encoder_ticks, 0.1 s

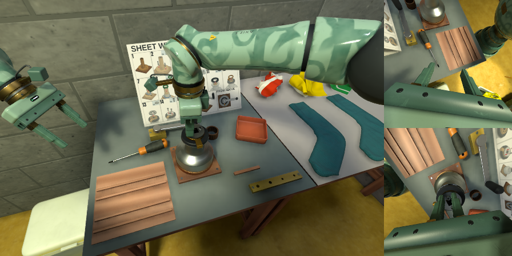R joints 114 -2 -108 71 -99 93 -60, 522 49 940, 0 -1 -100, 98 19 0, 18. L joints 126 71 -124 93 -73 90 -116, 465 346 952, -10 -57 -82, -98 17 0, 63. Torso joints 259. Base. Head 6 46. Camera 180 8 1295, 69 7 -72, 10 -100 0
3350,2027,820,2857,923,3108,1362,18,3477,2858,635,3108,1213,3074,728,63,259,0,0,2048,2113,2567

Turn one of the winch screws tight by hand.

3356,2024,810,2859,936,3096,1065,18,3477,2857,635,3107,1214,3074,727,63,259,0,0,2048,2115,2568
